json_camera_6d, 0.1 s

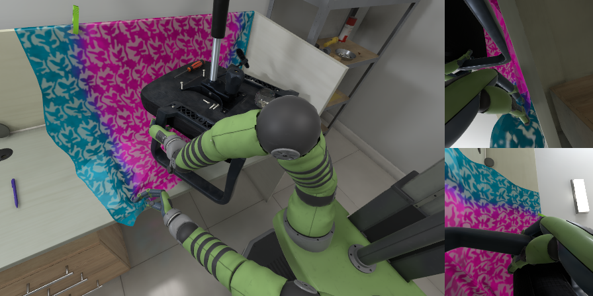R -220 -86 828, -2 -39 92, -87 -45 -21, 5, tips 18 29 149, 23 52 141, 6 46 139. L -317 200 781, -99 -1 15, -9 82 -56, 0, tips 18 -30 147, 23 -45 144, 8 -40 143. Camera 785, 11 -64 -76
{"right": {"position": [-0.220, -0.086, 0.828], "rotation": [-0.496, 0.803, 0.332, -0.868, -0.448, -0.214], "gripper": 0.005, "thumb": [0.018, 0.029, 0.149], "index": [0.023, 0.052, 0.141], "middle": [0.006, 0.046, 0.139]}, "left": {"position": [-0.317, 0.200, 0.781], "rotation": [0.115, 0.568, 0.815, -0.091, 0.823, -0.561], "gripper": 0.000, "thumb": [0.018, -0.030, 0.147], "index": [0.023, -0.045, 0.144], "middle": [0.008, -0.040, 0.143]}}

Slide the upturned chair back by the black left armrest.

{"right": {"position": [-0.220, -0.092, 0.817], "rotation": [-0.511, 0.801, 0.312, -0.859, -0.464, -0.216], "gripper": 0.000, "thumb": [0.017, 0.057, 0.143], "index": [0.020, 0.037, 0.135], "middle": [0.006, 0.045, 0.138]}, "left": {"position": [-0.346, 0.208, 0.769], "rotation": [0.112, 0.561, 0.820, -0.048, 0.827, -0.559], "gripper": 0.000, "thumb": [0.018, -0.068, 0.140], "index": [0.017, -0.024, 0.132], "middle": [0.005, -0.029, 0.137]}}
